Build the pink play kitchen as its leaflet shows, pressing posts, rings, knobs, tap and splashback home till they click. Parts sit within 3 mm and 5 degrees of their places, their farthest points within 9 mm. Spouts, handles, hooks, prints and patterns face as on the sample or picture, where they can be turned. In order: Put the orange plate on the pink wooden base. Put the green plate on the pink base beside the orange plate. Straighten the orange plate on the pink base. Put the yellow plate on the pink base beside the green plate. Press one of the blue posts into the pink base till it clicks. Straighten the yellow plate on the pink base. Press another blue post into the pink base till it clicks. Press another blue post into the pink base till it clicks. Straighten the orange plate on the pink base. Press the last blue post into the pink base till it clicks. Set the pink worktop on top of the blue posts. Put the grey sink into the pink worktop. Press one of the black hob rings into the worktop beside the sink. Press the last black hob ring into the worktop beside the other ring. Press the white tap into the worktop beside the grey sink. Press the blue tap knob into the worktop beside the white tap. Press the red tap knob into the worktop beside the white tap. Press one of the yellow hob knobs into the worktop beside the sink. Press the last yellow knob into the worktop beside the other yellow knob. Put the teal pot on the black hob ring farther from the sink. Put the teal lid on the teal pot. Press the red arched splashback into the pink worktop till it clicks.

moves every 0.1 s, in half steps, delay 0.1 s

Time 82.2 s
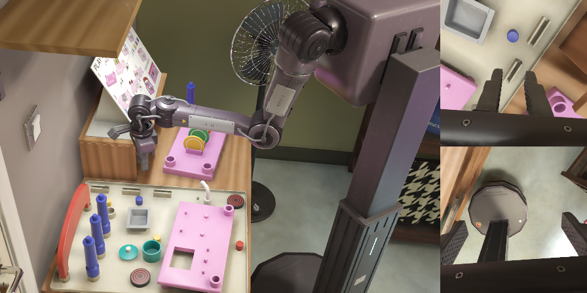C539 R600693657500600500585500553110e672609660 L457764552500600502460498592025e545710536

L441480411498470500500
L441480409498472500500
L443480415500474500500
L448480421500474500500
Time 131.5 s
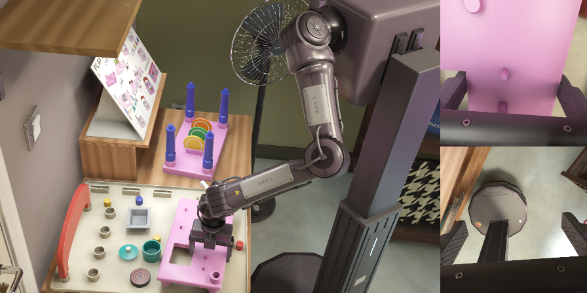C539 R600693657500600500585500553110e672609661 L513796490501600500599499485095e575685477

L512416543500478502500
L516430561500468502500
L517450569502464502500
L517466571502464502500
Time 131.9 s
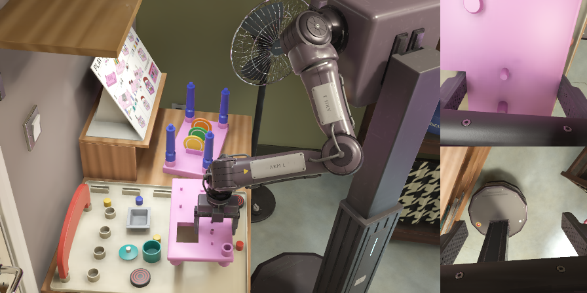C539 R600693657500600500585500553110e672609661 L515777501499600499600501506095e584683479

L517476569502464502500
L519480566502464504500
L519482566502462504500
L519484564502462504500e529522549
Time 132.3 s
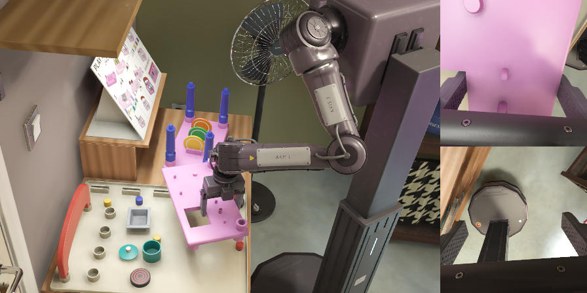C539 R600693657500600500585500553110e672609661 L519772516498600499594502534095e589688486

L516486563502464504500e533518545
L516484563505464506500
L514482561507464505500e522496514
L514482557507466505500e512490495
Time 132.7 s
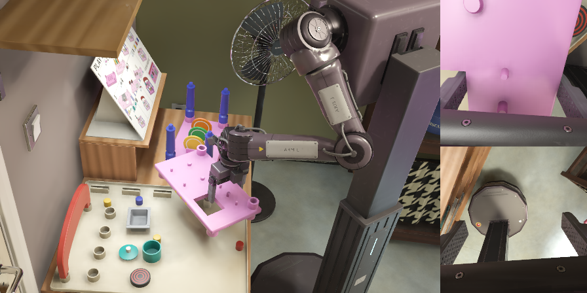C539 R600693657500600500585500553110e672609661 L523769531495600500580504560095e596692496

L514482555507466505500e502488484
L516482555509466505500e500488484
L514480555509466505500
L512478555510466503500
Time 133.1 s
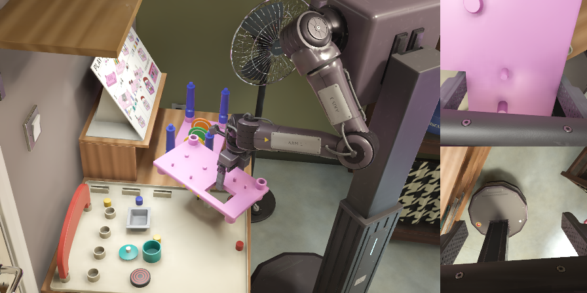C539 R600693657500600500585500553110e672609660 L525766542492600502563503577095e598690495

L511478553510466503500
L510478555510464501500
L509478553510464499500
L507476554512466499500
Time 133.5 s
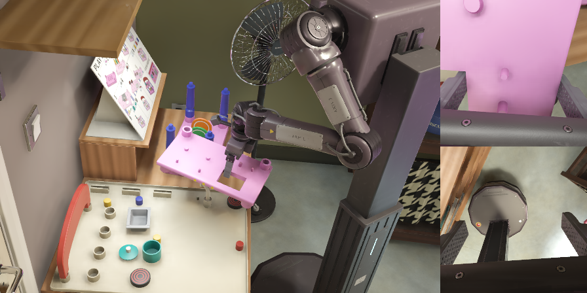C539 R600693657500600500585500553110e672609660 L528762556490599507536497593095e598689494

L505476552510466499500
L502476556508466497500
L500478556508466497500
L498478559508466495500
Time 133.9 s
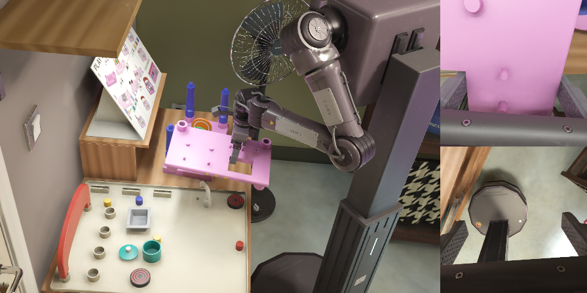C539 R600693657500600500585500553110e672609660 L529757569490599511509490599095e595692496

L496478559506466495500
L494478561506464495500
L490478561503464494500
L486480564501466494500
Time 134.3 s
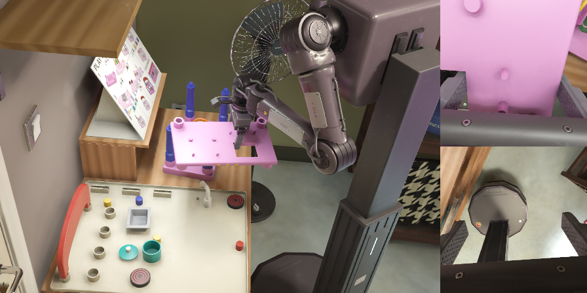C539 R600693657500600500585500553110e672609660 L528753582491599513480485597095e586699500

L482480564501466494500
L478482564499464494500
L477482567497464494500
L473482567497466494500
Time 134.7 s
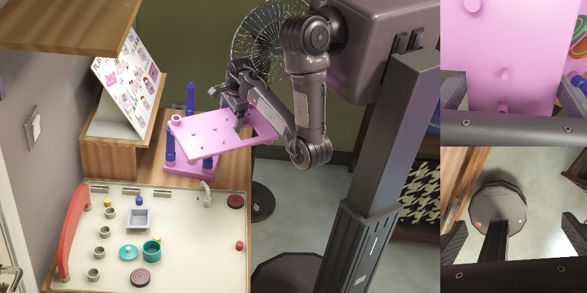C539 R600693657500600500585500553110e672609660 L524749598493599511453487587095e574707512

L468484565497466494500
L466486564497464494500
L462488562497464494500
L460488560496466496500
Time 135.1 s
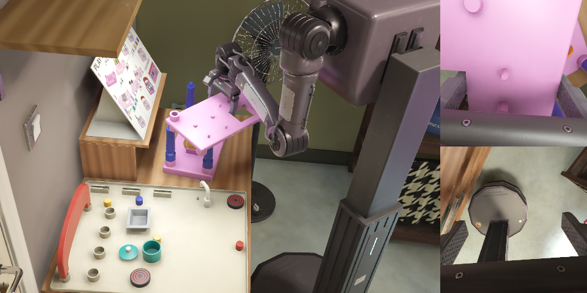C539 R600693657500600500585500553110e672609660 L516747613496600507430492571095e562712528

L455488557496464496500
L451490555496464496500
L449492551496464496500
L445492550496464496500
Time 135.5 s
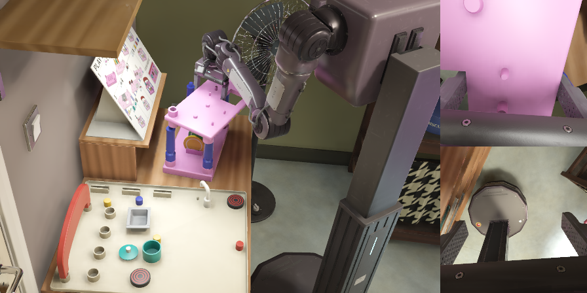C539 R600693657500600500585500553110e672609660 L506745626498600503413497549095e551710545

L444494544498466498500
L449494537498470498500
L462496524498478500500
L475496513498486500500
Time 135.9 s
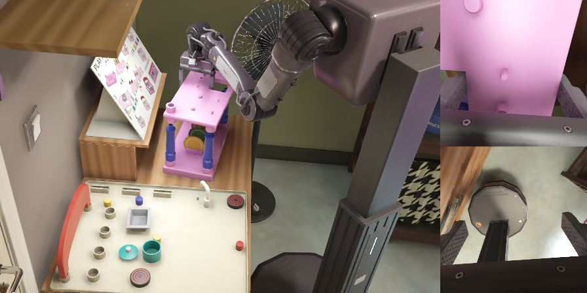C539 R600693658500600500585500553110e672609660 L494745636500600501403500525095e542705558

L490496503
L498494498
hold
L502498498500498498500
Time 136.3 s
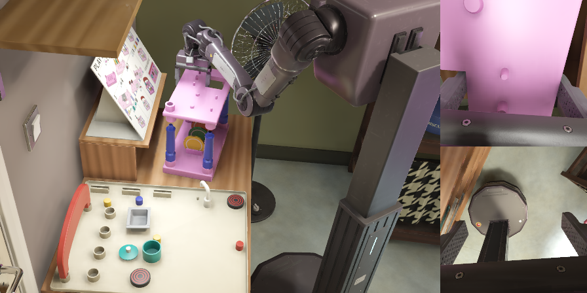C539 R600693657500600500585500553110e673609660 L492744637499600500402499521095e540703561

hold
hold
L500510496498502500500
L498524496
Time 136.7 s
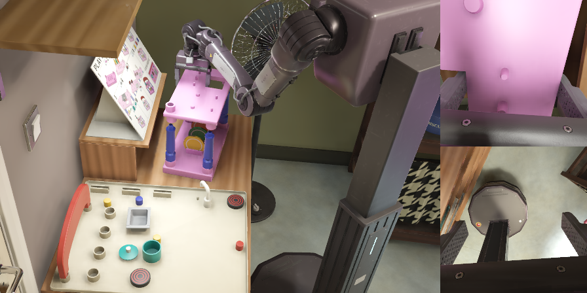C539 R600693657500600500585500553110e673609660 L492745637500600500402500521095e540703562

L500530496500500500500
L500530498
L502524496
L502514498
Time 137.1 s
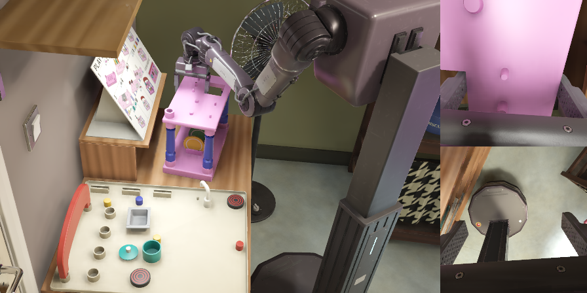C539 R600693657500600500585500553110e672609660 L491752637500600500402500521096e541703562

L502510498
L500506498
hold
hold
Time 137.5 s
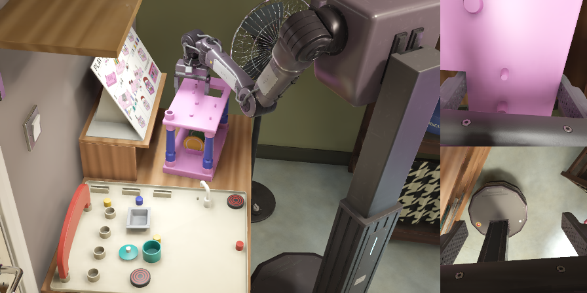C539 R600693657500600500585500553110e672609660 L491753637500600501402500521096e542703562

L500496498
hold
hold
hold
L502496498
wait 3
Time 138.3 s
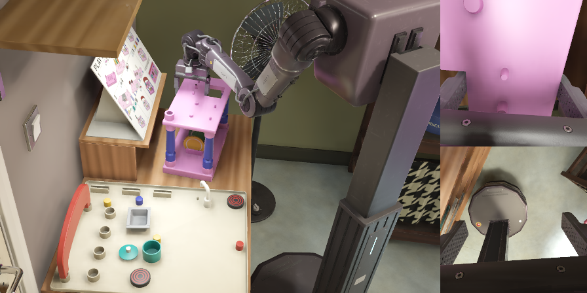C539 R600693657500600500585500553110e672609660 L491754637500600500402500521095e542703562

L502496498498500498512
L502498498500500500500
hold
hold
hold
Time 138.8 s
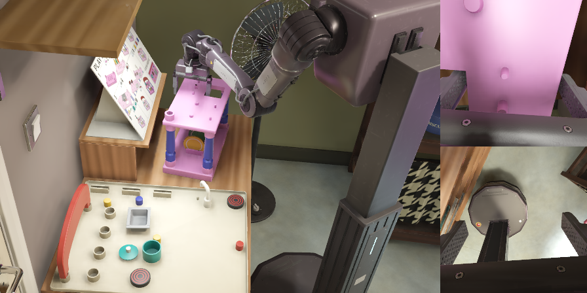C539 R600693657500600500585500553110e673609660 L491754637499600501402499521107e542703561

L500488496
L500472498
L500462496
L499462492500500500482
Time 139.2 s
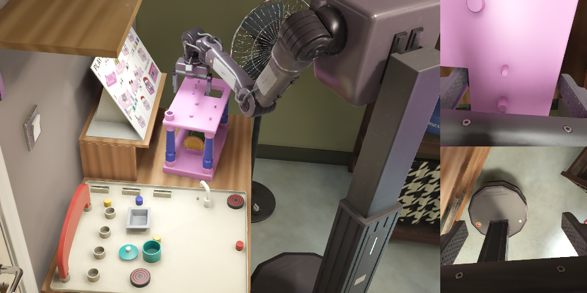C539 R600693657500600500585500553110e672609660 L491752637500600500402500521107e541703561

L493468473
L485476447
L476484422500498500500
L470488404
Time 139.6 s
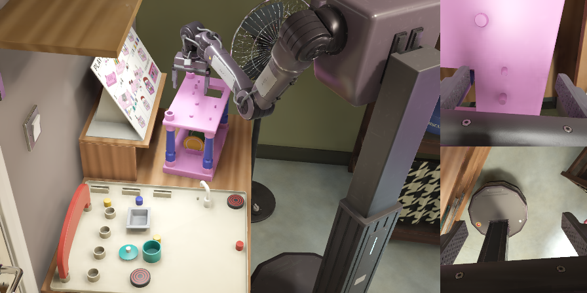C539 R600693658500600500585500553110e672609660 L489744631499600500402499521093e540704557

L468492397500498500500
L468496397500496498500
L468500397500496500500
L469502397498496500500
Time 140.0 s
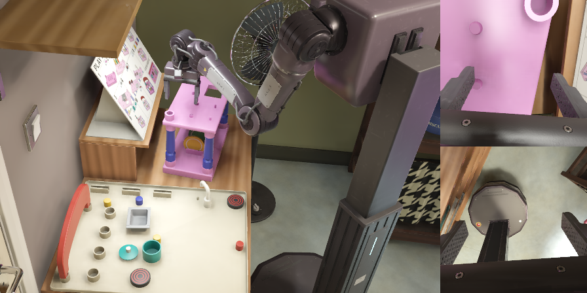C539 R600693657500600500585500553110e672609660 L482742610500600501402500519089e542708545

L469508397498494500500
L469512397500492500500
L470518399500490500500
L470524399498490502500
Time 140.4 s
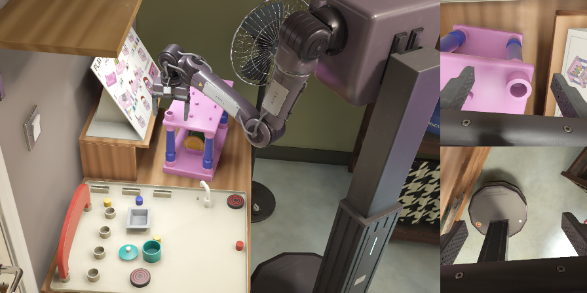C539 R600693657500600500585500553110e672609660 L475744587500600501401500514089e547710536

L470530401498490502500
L472538404500488500500
L473548408500488500500
L473556412498490500500
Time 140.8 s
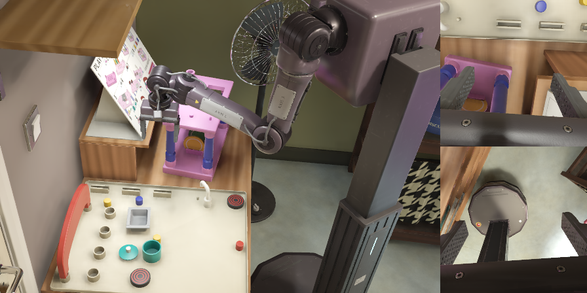C539 R600693657500600500585500553110e672609660 L468751565499600501400499506089e551711532

L476562418498492500500
L476566422500494500500
L476570424500494500500
L476574426498494500500
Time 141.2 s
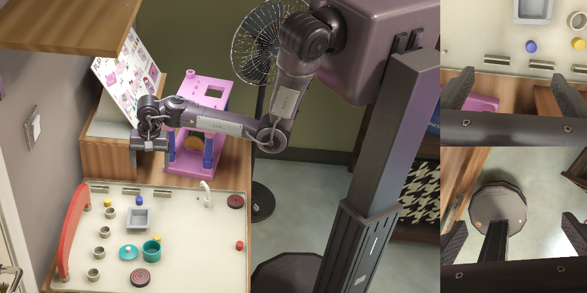C539 R600693657500600500585500553110e672609660 L463765547500600501400500500089e552711534

L479572432498494500500
L482566438
L485554449500498502500
L491536467500498502500e481496492
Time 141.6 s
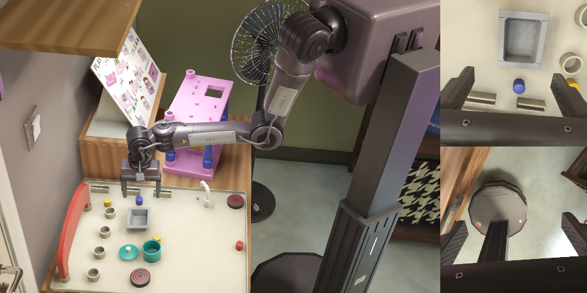C539 R600693657500600500585500553110e672609660 L458781532501600500400501496089e546710536

L496518482
hold
hold
hold
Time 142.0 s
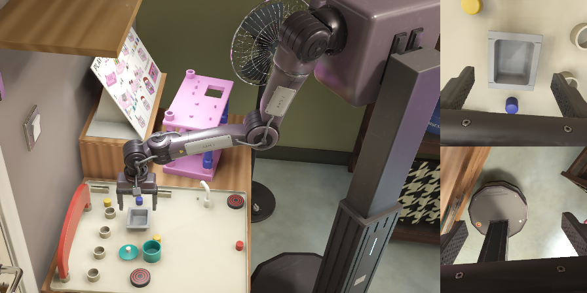C539 R600693657500600500585500553110e672609660 L456787527500600500400500495089e543710534

L502500500
L502512498
L502524498
L502536500
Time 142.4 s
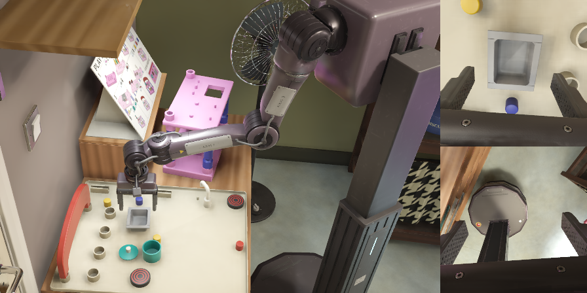C539 R600693657500600500585500553110e672609660 L456788527500600500400500495089e543709534

L502542500
L502534500
L504522500
L504510500
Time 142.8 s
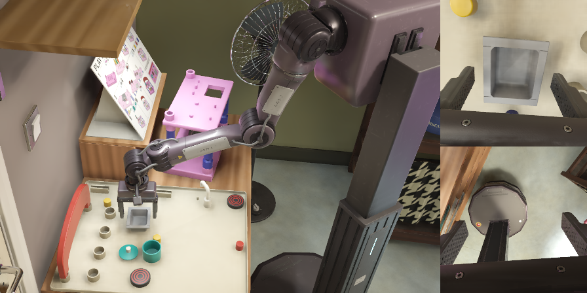C539 R600693657500600500585500553110e672609660 L456796527500600500400500495089e540709535

hold
hold
L502498500500500500477
hold
hold
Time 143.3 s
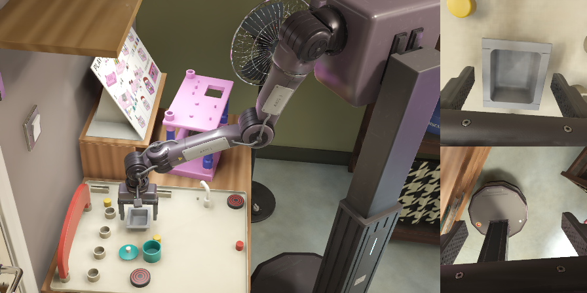C539 R600693657500600500585500553110e672609660 L456798527500600500400500495089e540709535

hold
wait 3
L502498498500500500494
hold
hold
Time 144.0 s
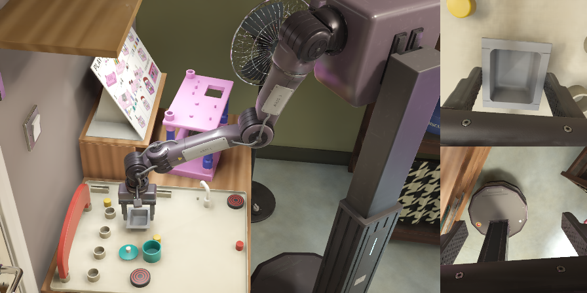C539 R600693657500600500585500553110e672609660 L456798527500600500400500495071e540708535

hold
L502480500
L504458502
L511434507
L518416516500500502500
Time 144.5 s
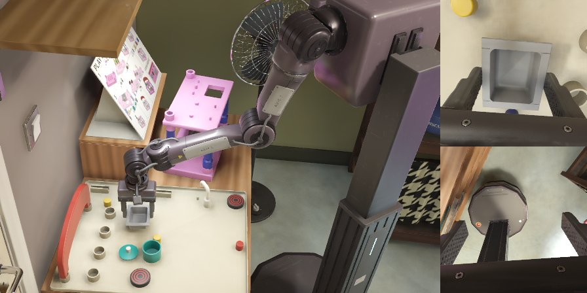C539 R600693657500600500585500553110e672609660 L456794527500600500400500495071e542709535

L525406528
L534406535500502502500
L540410542500502504500
L545416550500502504500
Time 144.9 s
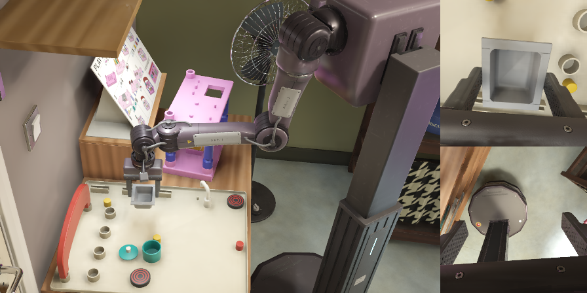C539 R600693657500600500585500553110e672609660 L461774533498600500400498496071e552711534

L548420554500502502500
L550424557502502504500
L552428561502504504500
L553434565502504504500e526498475
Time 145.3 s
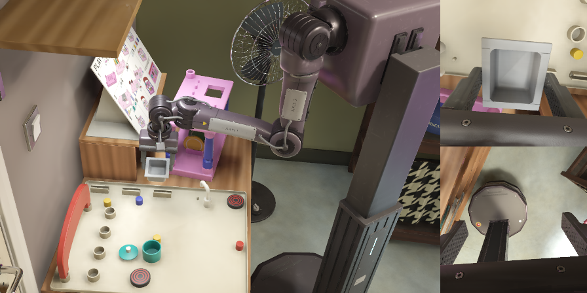C539 R600693657500600500585500553110e672609660 L471756544494600501400494497071e562712529

L553438569502504504500
L554444573504504502500
L552450577504504502500
L553458583504504502500
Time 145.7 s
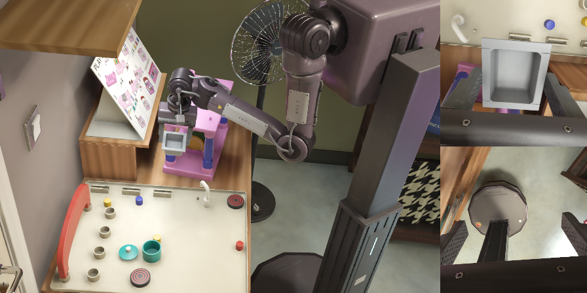C539 R600693657500600500585500553110e672609660 L482743560492600503400492500071e567711523

L551468585506504501500
L547474590506504501500
L546480596506506499500
L544486596504508498500
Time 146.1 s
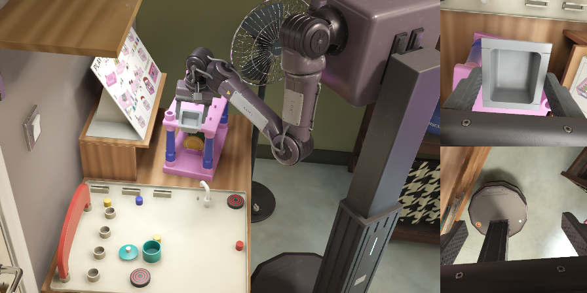C539 R600693657500600500585500553110e672609660 L494735579490599506401490503071e563711520

L540492598504508498500
L536496599504508498500
L534498599500508496500
L532502599498508496500
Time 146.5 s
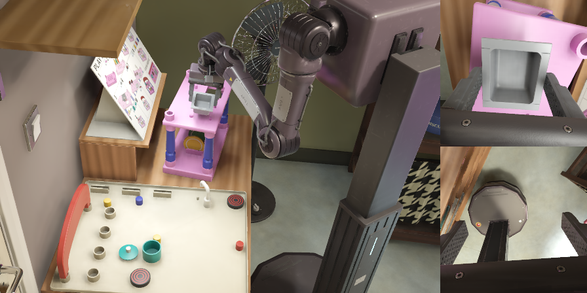C539 R600693657500600500585500553110e672609660 L503733601492599509401492508071e554711527

L530506599495510494500
L526510598495510494500
L521512592493510495500
L518512583493508495500
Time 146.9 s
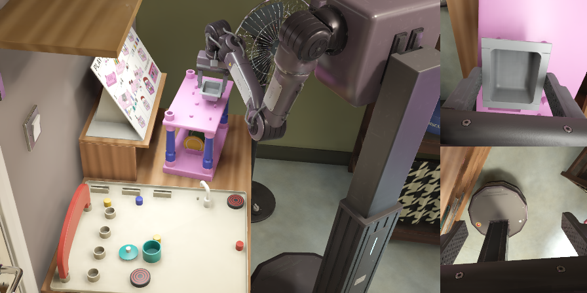C539 R600693657500600500585500553110e672609660 L508734621496600506401495515071e547710544

L512510559496506496500
L508506535496504498500
L503502514498502498500
hold
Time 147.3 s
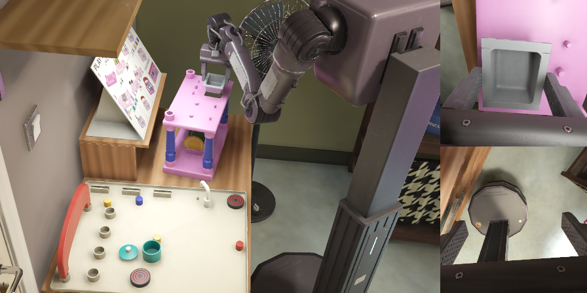C539 R600693658500600500585500553110e672609660 L512737638500600500402500520071e545706557

hold
hold
hold
hold
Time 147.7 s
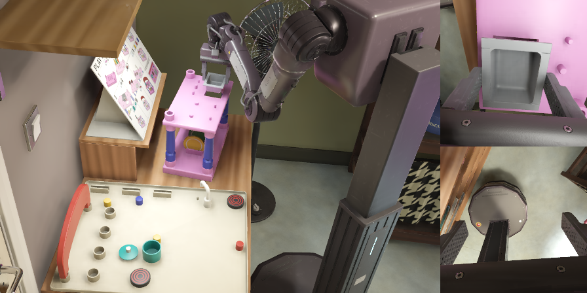C539 R600693657500600500585500553110e673609660 L512737638500600500402500521071e545706558

hold
L498498496
hold
hold
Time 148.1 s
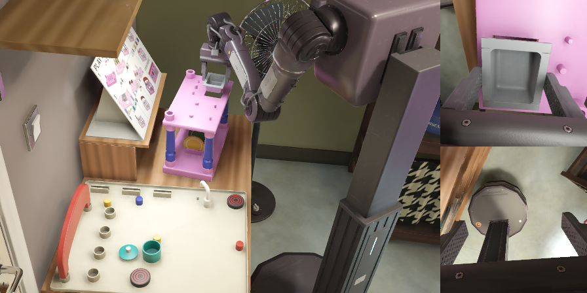C539 R600693657500600500585500553110e672609660 L512737638500600500402500521071e545706558

hold
L502510500
L504522500
L502528500
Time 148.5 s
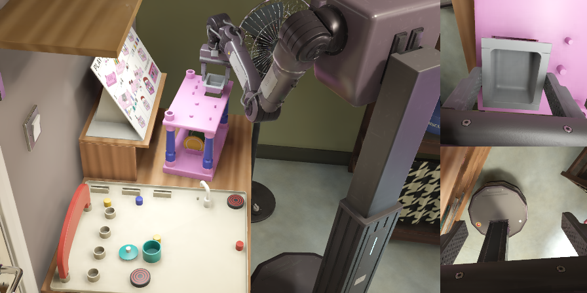C539 R600693657500600500585500553110e672609660 L512738639500600500402500521071e545706558

L500528498
L502528496
L502526496
L500520498
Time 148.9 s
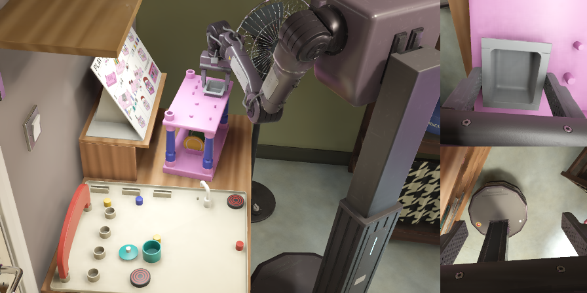C539 R600693657500600500585500553110e672609660 L512746639500600500402500521071e547706557

L500512498
L500504498
hold
hold
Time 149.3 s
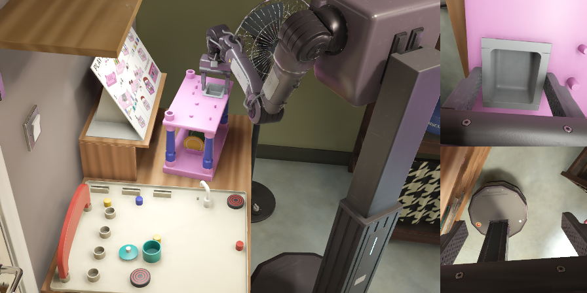C539 R600693657500600500585500553110e672609660 L512748639500600500402500521071e547707557

L500498498500500500512
hold
hold
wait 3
L502492496500500500486
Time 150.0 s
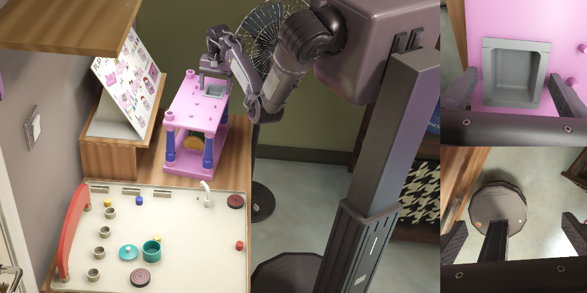C539 R600693657500600500585500553110e672609660 L512748639500600500402500521083e547706557

L502482496
L507474487502504500500
L519476468502510500500
L533482446502516502500e519516452
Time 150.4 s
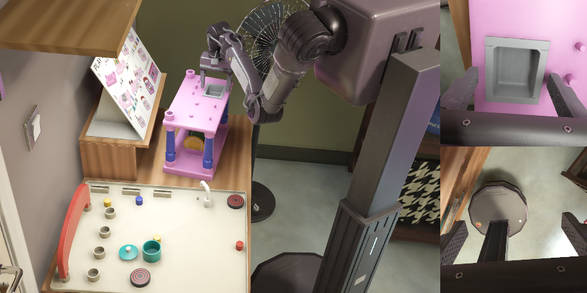C539 R600693658500600500585500553110e672609660 L512745638500600500402500522073e547707556

L543488427500520504500e525520431
L548494415500524504500
L549500409498526502500
L547506407496526502500
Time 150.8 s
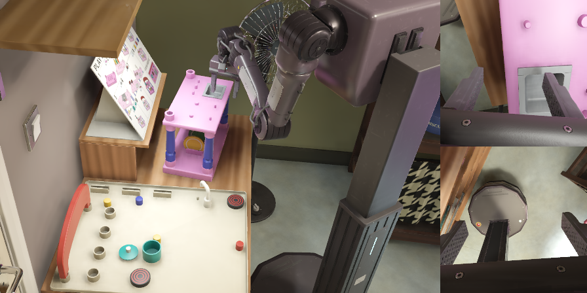C539 R600693657500600500585500553110e673609660 L521742624498600502407497536069e552711540

L541516407494524503500
L535526406492524503500
L531532406492526503500
L525540407492526503500
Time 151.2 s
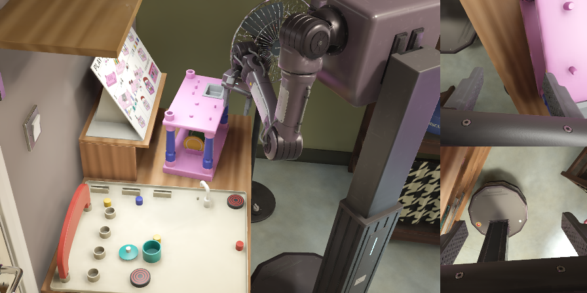C539 R600693657500600500585500553110e672609660 L531745603495600498416497554069e557710519

L517550410494524503500
L510560417494522501500
L506566423496520500500
L503572429496518502500
